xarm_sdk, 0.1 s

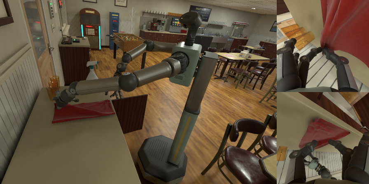R 511 327 981, 8 59 -81, -99 14 0, 30, tips 0 -25 145, 23 103 129, 0 23 146, -23 95 136. L 734 596 968, 73 -22 -64, -39 63 -67, 0, tips 0 8 146, 23 -78 145, 0 -8 149, -23 -78 145. Camera -28 1111 1562, 31 -81 -49, -90 -41 11
right.set_servo_cartesian([511.1, 326.5, 981.1, 179.8, 36.2, -98.1])
right.set_gripper_position(199)
right.move_thumb(0.0, -24.6, 145.0)
right.move_index(23.0, 102.8, 129.0)
right.move_middle(0.0, 22.6, 146.4)
right.move_ring(-23.0, 95.1, 135.6)
left.set_servo_cartesian([733.5, 595.7, 967.8, -133.9, 21.9, -126.7])
left.set_gripper_position(0)
left.move_thumb(0.0, 7.9, 146.1)
left.move_index(23.0, -77.8, 145.0)
left.move_middle(0.0, -8.3, 149.0)
left.move_ring(-23.0, -77.9, 145.1)

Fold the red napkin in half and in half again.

right.set_servo_cartesian([511.1, 326.7, 981.0, 179.8, 36.2, -98.1])
right.set_gripper_position(198)
right.move_thumb(0.0, -25.2, 144.7)
right.move_index(23.0, 102.8, 129.2)
right.move_middle(0.0, 22.5, 146.4)
right.move_ring(-23.0, 100.3, 130.8)
left.set_servo_cartesian([734.4, 595.7, 967.7, -133.9, 21.9, -126.7])
left.set_gripper_position(1)
left.move_thumb(0.0, -24.1, 125.8)
left.move_index(23.0, -77.9, 145.0)
left.move_middle(0.0, 38.0, 113.2)
left.move_ring(-23.0, -77.8, 145.2)
